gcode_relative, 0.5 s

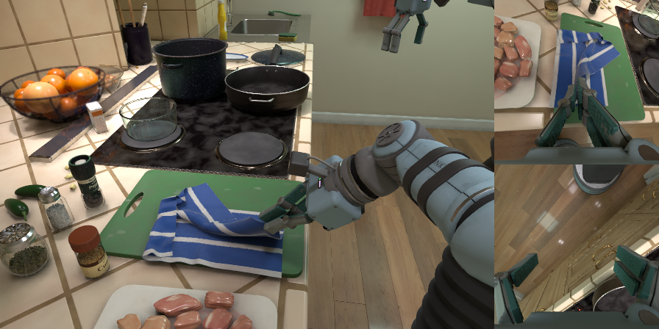R 553 -212 1126, 0 0 -100, 0 100 0, 120. L 325 432 1004, 60 34 -72, 68 -69 24, 2. Camera 23 690 1376, 69 -47 -55, -58 -82 -2

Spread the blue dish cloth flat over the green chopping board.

T2 G91 G1 X16.3 Y-21.3 Z25.6 A2.1 B-0.5 C-2.0 S5.2
